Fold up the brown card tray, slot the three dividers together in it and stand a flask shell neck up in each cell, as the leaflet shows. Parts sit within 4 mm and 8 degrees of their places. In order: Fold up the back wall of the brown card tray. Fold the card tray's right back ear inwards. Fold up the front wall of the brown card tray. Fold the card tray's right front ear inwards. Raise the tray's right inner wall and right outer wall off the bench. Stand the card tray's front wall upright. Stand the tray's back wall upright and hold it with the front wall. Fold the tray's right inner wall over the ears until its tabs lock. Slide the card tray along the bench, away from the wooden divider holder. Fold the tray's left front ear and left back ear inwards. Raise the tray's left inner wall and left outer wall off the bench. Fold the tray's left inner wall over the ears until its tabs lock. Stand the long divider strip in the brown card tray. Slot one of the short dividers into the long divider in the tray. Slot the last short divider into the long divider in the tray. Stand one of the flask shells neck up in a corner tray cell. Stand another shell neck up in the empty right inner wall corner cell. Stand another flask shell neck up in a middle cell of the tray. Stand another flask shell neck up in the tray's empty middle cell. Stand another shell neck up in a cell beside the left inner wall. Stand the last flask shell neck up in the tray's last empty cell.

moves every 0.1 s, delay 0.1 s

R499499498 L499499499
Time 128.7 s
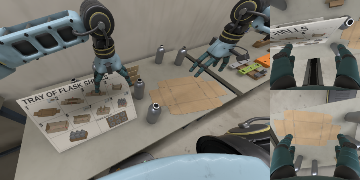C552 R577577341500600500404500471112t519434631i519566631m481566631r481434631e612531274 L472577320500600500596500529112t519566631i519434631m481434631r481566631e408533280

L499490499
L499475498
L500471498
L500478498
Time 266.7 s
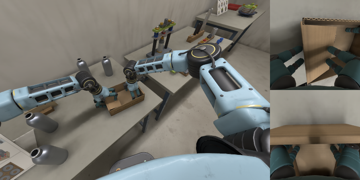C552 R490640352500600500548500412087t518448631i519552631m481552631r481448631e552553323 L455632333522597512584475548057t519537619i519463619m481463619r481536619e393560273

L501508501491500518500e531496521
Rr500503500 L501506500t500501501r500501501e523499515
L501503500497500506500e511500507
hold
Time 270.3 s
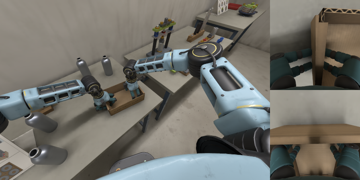C552 R490639352500600500548500412087t518449631i519551631m481551631r481449631e552552323 L451641330513599507586485549015t519519608i519488605m481488605r481519609e394561274

Lt500496499i500507494m500507494r500491495
Li500507493m500507493
Li500508492m500508492r500491495
Ri500498500 Li500508492m500508492r500491495
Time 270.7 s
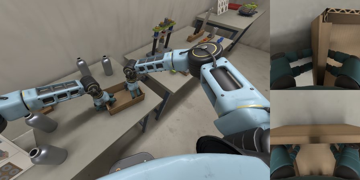C552 R490639352500600500548500412087t518449631i519551631m481551631r481449631e553552323 L451641330514599508586484549012t519517609i519489604m481489604r481517609e394561273

Li500509491m500509491r500490495
hold
L501497501t500496499i500509490m500509490
Li500509489m500509489r500490494
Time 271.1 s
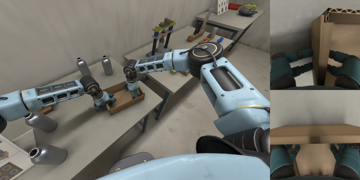C552 R490639352500600500548500412087t518449631i519551631m481552631r481449631e553552323 L451640330514599508586484549011t519517609i519490603m481490603r481516609e394561273

Rt500500499 L501497501i500510488m500510488r500490494
Rr500498500 Li500510488r500490494
Li500510487m500510487r500490494
Rt500500501 Lt500497499m500510487r500490494
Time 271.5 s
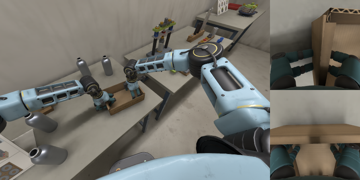C552 R490639352499600500548500412087t518449631i519552631m481552631r481449631e553552323 L451640330514599508586484549008t519516608i519491602m481491602r481515609e393561273

Rt500500501m500502501 Li500510487m500510487
Rr500498501 Lr500491495
Ri500498501 Lt500498500i500510486m500510486
Lr500491495
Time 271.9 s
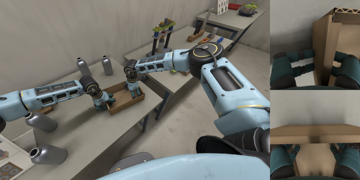C552 R490639353499600500548500412086t518449631i519551631m481552631r481449631e553552323 L451640330514599508586484549004t519514608i519493601m481493601r481513608e393561273

Lt500497499i500510485m500510485r500490494
hold
Li500510484m500510484r500489494
Rt501499500 L503497502501500500500
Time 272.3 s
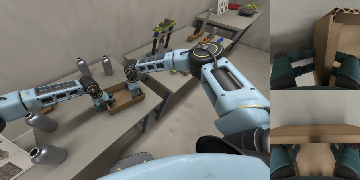C552 R490639353499600500548500412086t518449631i519551631m481552631r481449631e554552323 L451640330514599508586484549004t519514609i519494601m481494601r481513609e393561273

L504497502502500497500m500510483
L504496502503500494500i500510483
L504497502503501495500
Lm500510482
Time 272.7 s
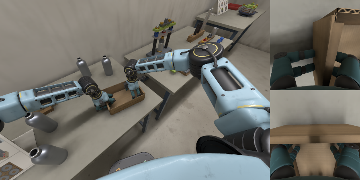C552 R490639353499600499548500412087t519448631i519551631m481552631r481449631e554552323 L451640330517598510585480549004t519514609i519494600m481494601r481513609e392562272

Ri500499500m500501501
Rt499500500 L503497502500500500500i500510482
Lr500490494
Lm500510481
hold
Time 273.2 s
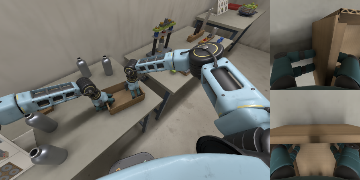C552 R490639353499600499548500412087t518448631i519551631m481552631r481449631e554552323 L451640330520597511584477548004t519514609i519494600m481494600r481513610e391562271

Lr500490495
Rt500501499m500501500 Lt500496498
Lt500497498
L503501502496501508500t500498498i500507487m500507487r500493495
Rr500498500 L503505503490501519500t500500498i500503494m500503494r500497496
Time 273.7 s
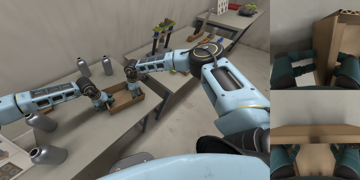C552 R490639353499600499548500412086t518449631i519551631m481552631r481448631e554552323 L451640330520597511584477548004t519515610i519495600m481495600r481514611e391562271

Rt500499501 L503507503488501521500t500502499i500499498m500500498r500499497
L503506503491501516500i500498500m500498500r500501498
Rr500499500 L503509503t500501497i500494505m500494505r500499495
L503513502t500501497i500495505m500495505r500500496
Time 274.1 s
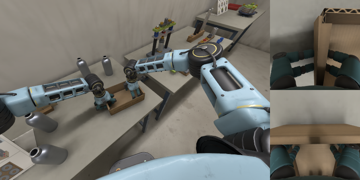C552 R490639353500600500548500412086t518448631i519551631m481551631r481447631e553552324 L450641330504600501587496549008t519516609i519492601m481492601r481514609e399561277

Ri500501500r500501500 L502514502t500501499i500495505m500496505r500501498
L502511501t500497500i500501502m500501502r500498500
Rm500502501 L501507500t500497500r500498501
Rr500501500 Li500503500
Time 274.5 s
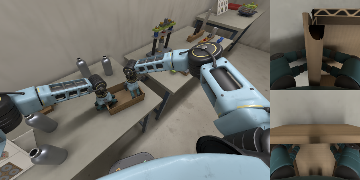C552 R489639352500600500548500413086t518449631i519551631m481551631r481447631e552552324 L450644331501600500587499549014t519517607i519487606m481487606r481514606e401562279

L501506500i500502500m500502500r500500501
Ri500501501m500503501
Rr500501500
hold
Rm500503500 Lm500501501
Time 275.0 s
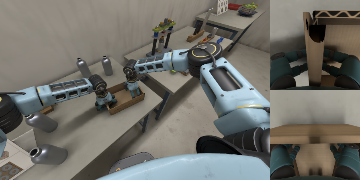C552 R490639353500600500548500412086t518449631i519551632m481551632r481448631e552552324 L450644331501600500587499549010t519514607i519488606m481488606r481513607e401562279

Rt501499500i500501500
hold
Lm500501500
Lt500501501
Rt500499500
Li500501501
Ri500501499
Li500501500
Rm500504499 Li500501500
Rt500498500r500501500 L501505500
L501500500i500499500m500499500r500502500
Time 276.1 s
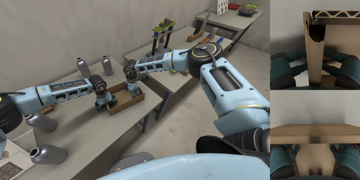C552 R489639353500600500549500413087t519449631i519552631m481551631r481448631e552552324 L450644331501600500587499549011t519515608i519488607m481488607r481513607e401562279

Ri500500501m500504500 L501495500t500502501i500496502m500496502r500504502
L501494500t500503501i500495502m500495502r500505502
Ri500499501 Li500495502m500495502
Rr500501501 Li500497501m500497501
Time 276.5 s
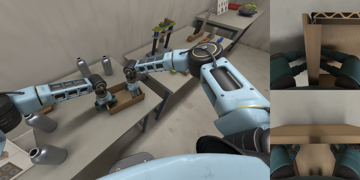C552 R489639352500600500549500413087t519449631i519552631m481552631r481448631e553552323 L450643330501600500587499549016t519517608i519485608m481485608r481516608e401562278

hold
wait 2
Rt500498500i500498501m500504501
L500501500
L500502500
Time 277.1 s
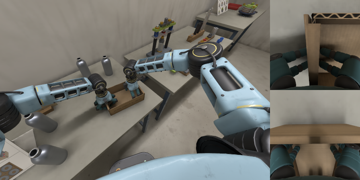C552 R489639352500600500549500413088t519448631i519552631m481552631r481448631e553552323 L450642330500600500587500549020t519518609i519482609m481482609r481518609e401561278

hold
Rm500504500
hold
hold
Rt500499500i500497500r500502500 Lt500495500i500505500m500505500r500495500
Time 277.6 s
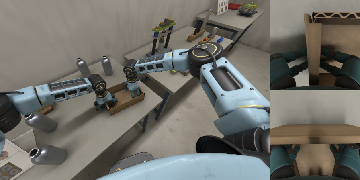C552 R489639352500600500549500413088t519448631i519552631m481551632r481448631e553552323 L450643330500600500587500549020t519518609i519482609m481482609r481518609e401562278

hold
Rm500504499 Li500505500m500505500r500495500
Lt500495500i500505500m500505500r500495500
Lt500495500i500505500m500505500r500495500
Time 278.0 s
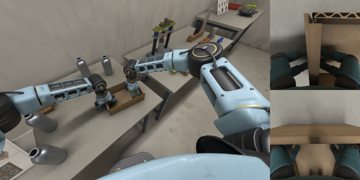C552 R489639352500600500549500413088t519448631i519552631m481552631r481448631e553552323 L450643330500600500587500549011t519513609i519487609m481487609r481513609e401562278

Li500500499m500500499r500495501
Lt500498498i500505496m500505496r500496497
Lt500493494i500513489m500513489r500488490
Rt500500501m500504500 Lt500489489i500520481m500520481r500482481
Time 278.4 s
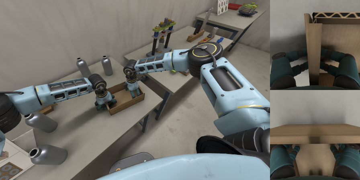C552 R489639352500600500549500413088t519448631i519552631m481552631r481448631e553552323 L450643330500600500587500549006t519510609i519488609m481488609r481510609e401562278

L500500501t500488488i500521480m500521480r500481480
Ri500497501 Lt500489490i500519482m500519482
Lr500482482
hold
Rt499500500
hold
Rm500504501r500501501
hold
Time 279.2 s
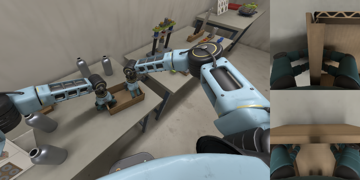C552 R490639352500600500548500412088t518448631i519552631m481552631r481449631e553552323 L450643330500600500587500549002t519509607i519490608m481490608r481509608e401562278

Rt500500499r500500501
Ri500497501 L501501501
L501505501
L501508501
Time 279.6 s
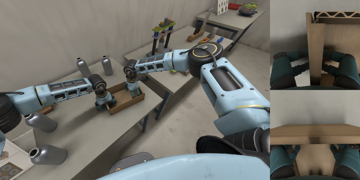C552 R490639352499600500548500412087t518448631i519552631m481552632r481449631e553552323 L450643330500600500587500549002t519509607i519490608m481490608r481509608e401562278

Rt500500501 L501510501
Rm500504499 L501510501
hold
Rm500505499r500501500
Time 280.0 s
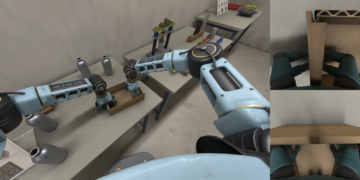C552 R489639353500600499548500412087t518448631i519551631m481551632r481448631e552553324 L450644331500600500587499549002t519509606i519490607m481490607r481509607e401562279

Ri500499501
hold
Rt500502500
Ri500500501m500500499 Lt500492494i500515488m500515488r500486488
Rm500499500 L501505500t500497498i500505496m500505496r500495496
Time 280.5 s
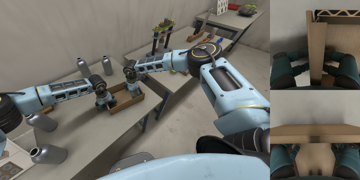C552 R490639353501600500548500412086t518448631i519550631m481555631r481448631e552552324 L450644331501600500587499549002t519509606i519490607m481490606r481509606e401562279

Rt501502500r500502500 L501500500t500501500i500499500m500499500r500501500
Ri500500501m500498500 L501497500t500503500i500497500m500497500r500503500
Ri500500501m500497500 L501495501t500505500i500496500m500496500r500505500e501494501
Rr500501501 L502496501t500512501i500489501m500489501r500512501
L503498501t500511502i500488501m500488501
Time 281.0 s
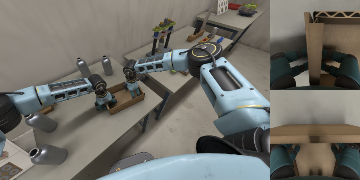C552 R489639352501600500549500413087t519449631i519552631m481553631r481449631e552552323 L450643330501600500587500549009t519512606i519487607m481487607r481512607e401562278

Rm500498501 L502505501t500507502i500492502m500492502r500508502
Rm500498501 L501510501i500497501m500497501
L501513501i500500501m500500501
Rt500500501 L501513500t500500501
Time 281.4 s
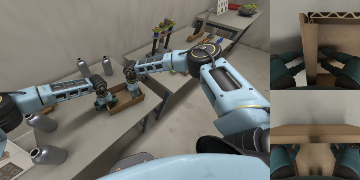C552 R489640352500600500549500413086t519449631i519552631m481552631r481449631e552553323 L451645330500600500587500549029t519522608i519477609m481477609r481522608e402562279

L500513500
L500514500
Lt500501501
Ri500501501 L499513499
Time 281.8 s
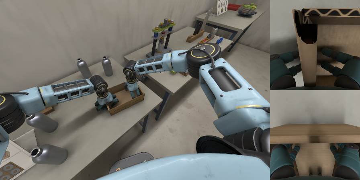C552 R489640353501600500548500413086t519448631i519551631m481551631r481448631e551553324 L451646332501600501587499549028t519521608i519477609m481477609r481522608e402563280

Lr500502502
hold
Rt499501500 Lt500503503r500503503
Ri500502500
Rr500503501
Rt500502500 Lt500503503r500503503
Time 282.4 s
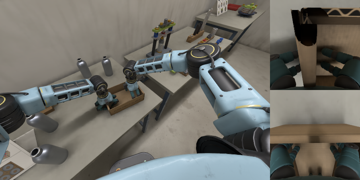C552 R489640353501600500548500413086t518448631i519551631m481551631r481448631e551553324 L451646332501600501587499549028t519521608i519477609m481477609r481521608e402563280

L499507499t500506504i500498501m500498501r500506504
Ri500503500 L499498499t500507504r500507504
L499484499t500508504i500498500r500508504
Rm500499500 L499469499i500499500m500499500
L499453499t500502501r500502501
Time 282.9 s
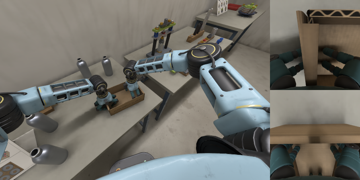C552 R489640353500600500548500413086t519449631i519552631m481552631r481449631e552553324 L451645331501600500587499549035t519526611i519476610m481476610r481526611e401562279

L498445498t500498498r500498498
Rt500499500 L498452498
L499469500t500498498
L500486500r500499499
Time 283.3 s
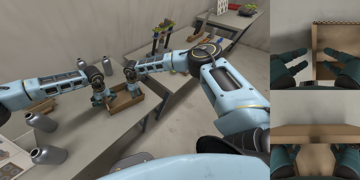C552 R489640352500600500548500413086t519449631i519552631m481553631r481449631e552552323 L450629330501600501587499549035t519526611i519475610m481475610r481526611e398555277

Rm500497501
Rr500501500
Ri500501501 L500500500
Rt500499500
hold
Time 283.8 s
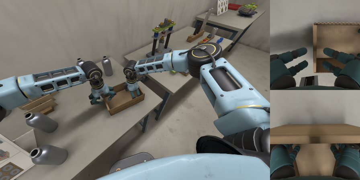C552 R490640352500600500548500413086t519449631i519552631m481552631r481449631e552553323 L450625330500600500587500549034t519525610i519475610m481475610r481525610e398553277

R503509499 L500499500
R503497499t500499500 L500489500
R503482499m500497501 L501479500
R502461499i500502500 L501479500
R501442498i500500499m500500499r500500501 L501485499
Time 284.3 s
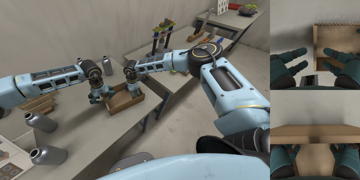C552 R490639351501600500549499413088t518448631i519552632m481550632r481449631e553552322 L450623329501600500587500549034t519525610i519475610m481475610r481525610e397552276

R500441497m500502499r500499500
R500451498
R500469499i500499500
hold
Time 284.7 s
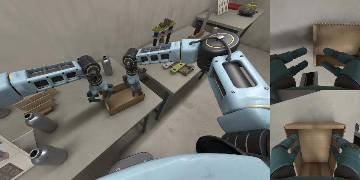C552 R490622351500600501548501413088t518448631i519552631m481551631r481449631e557543322 L450619329500600500587500549034t519525610i519475610m481475610r481525610e397550276

hold
hold
hold
hold
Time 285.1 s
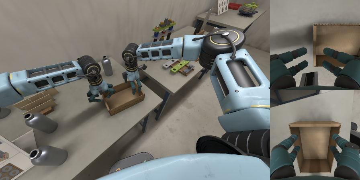C552 R490618351500600500549500413087t518448631i519551631m481551631r481448631e558542321 L450619329500600500587500549034t519525610i519475610m481475610r481525610e397550276

hold
hold
L500500498
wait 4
Lt500505507i500495507m500495507r500505507
Lt500517517i500482517m500482517r500517517
Lt500530520i500468521m500468521r500532521
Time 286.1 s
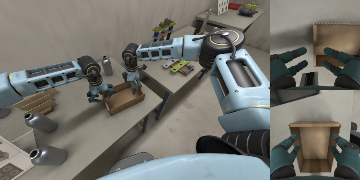C552 R490618351500600500549500413087t518448631i519551631m481551631r481448631e558542321 L450619329500600500587500549039t519528614i519473613m481473613r481528613e397550275

Lt500533514i500468516m500468516r500531516
Lt500521506i500474506m500474506r500526506
Lt500512501
hold
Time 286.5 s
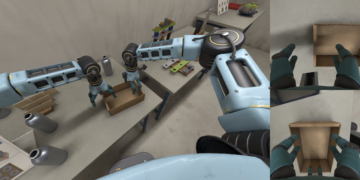C552 R490618351500600500549500413087t518448631i519551631m481551631r481448631e558542321 L450619329500600500587500549111t519564632i519436631m481436631r481564631e397550275

hold
R500489499 L500490498
R500481499 L500481498
R500481499 L500481498
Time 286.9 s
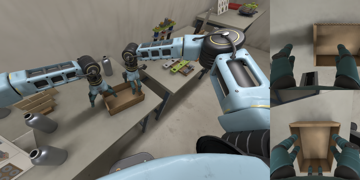C552 R490617351500600500549500413087t518448631i519551631m481551631r481448631e558542321 L450618329500600500587500549112t519566632i519434631m481434631r481566631e397550275

L500488499
hold
hold
hold
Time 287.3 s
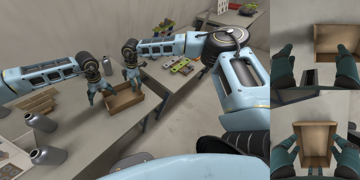C552 R490613351500600500549500413087t518448631i519551631m481551631r481448631e558540321 L450614329500600500587500549112t519566632i519434631m481434631r481566631e396548275

hold
B500502500
B502510500
B505521500
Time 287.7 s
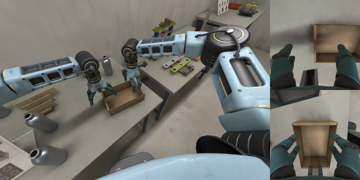C552 R490613351500600500549500413087t518448631i519551631m481551631r481448631e558540321 L450614329500600500587500549112t519566632i519434631m481434631r481566631e396548275

B507532499
B509542500
B511551500
B513558500
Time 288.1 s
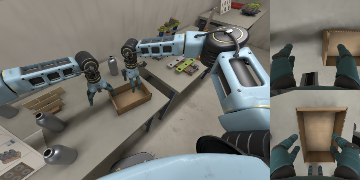C552 R489613351500600500549500413087t518448631i519551631m481551631r481448631e560540321 L449614329500600500587500549112t519566632i519434631m481434631r481566631e398548275

B514564499
B515568499
B515569500
B515568500
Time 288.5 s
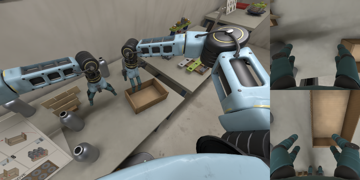C552 R490613351500600500549500413087t518448631i519551631m481551631r481448631e562540321 L450614329500600500587500549112t519566632i519434631m481434631r481566631e400548275

B514566500
B514562499
B512556500
L502499499 B511548500
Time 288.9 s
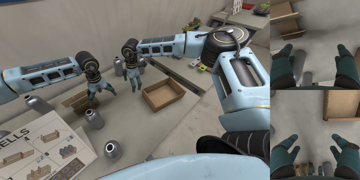C552 R490613351500600500549500413087t518448631i519551631m481551631r481448631e562540321 L450614329501600500587500549112t519566632i519434631m481434631r481566631e400548275

B508539500
R503499499 B506529500
B504518500
hold
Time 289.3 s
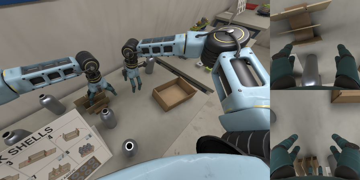C552 R491613351500600500549500413087t518448631i519551631m481551631r481448631e561540321 L451614329501600500587500549112t519566632i519434631m481434631r481566631e399548275

hold
hold
hold
hold
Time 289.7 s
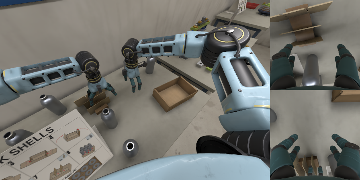C552 R490613351500600500549500413087t518448631i519551631m481551631r481448631e558540321 L450614329500600500587500549112t519566632i519434631m481434631r481566631e396548275

L494500499500495500500t500498499i500503500m500503500r500497500
L491500500499490499500t500488499i500513500m500513500r500487500
L487499500499484499500
L483499501499480499500t500489500i500512500m500512500r500488500
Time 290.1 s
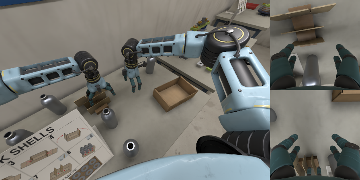C552 R490613351500600500549500413087t518448631i519551631m481551631r481448631e558540321 L449614329501600499584500554102t519559631i519441631m481441631r481559631e396548275

L481499501499477499500t500488500i500512500m500512500r500488500
L480500501498476499500t500487500i500512500m500512500r500488500
L480500501498476499500t500488500i500512500m500512500r500488500
L480500501498476499500t500488500i500512500m500512500r500488500
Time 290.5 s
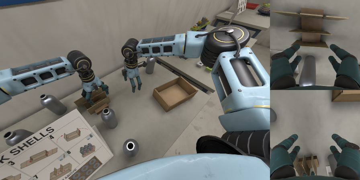C552 R490613351500600500549500413087t518448631i519551631m481551631r481448631e558540321 L443614330503600498568500573073t519544631i519455631m481455631r481545631e393549272

L480499501499476498500t500488500i500512500m500512500r500488500
L480499501499476498500t500488500i500512500m500512500r500488500
L479499501499476498500t500488500i500512500m500512500r500488500
L479500501499476498500t500499500i500505500m500505500r500495500
